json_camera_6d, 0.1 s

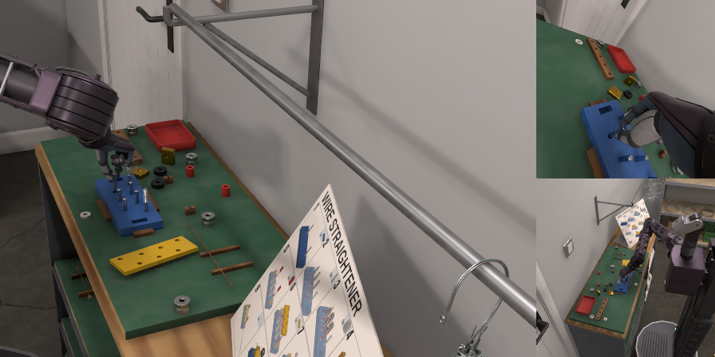R -316 -8 1602, -3 88 48, 58 -37 72, 0, tips 13 31 104, 14 48 105, 6 37 56, -9 35 49, -18 34 45. Base. Camera 841, 3 -88 -47
{"arm": {"position": [-0.316, -0.008, 1.602], "rotation": [-0.811, -0.299, 0.503, 0.585, -0.374, 0.720], "gripper": 0.000, "thumb": [0.013, 0.031, 0.104], "index": [0.014, 0.048, 0.105], "middle": [0.006, 0.037, 0.056], "ring": [-0.009, 0.035, 0.049], "little": [-0.018, 0.034, 0.045]}, "base": [0.000, 0.000, 0.000]}

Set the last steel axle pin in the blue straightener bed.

{"arm": {"position": [-0.316, -0.005, 1.604], "rotation": [-0.811, -0.299, 0.503, 0.585, -0.374, 0.720], "gripper": 0.000, "thumb": [0.013, 0.036, 0.103], "index": [0.014, 0.043, 0.104], "middle": [0.006, 0.037, 0.055], "ring": [-0.008, 0.035, 0.049], "little": [-0.018, 0.034, 0.045]}, "base": [0.000, 0.000, 0.000]}
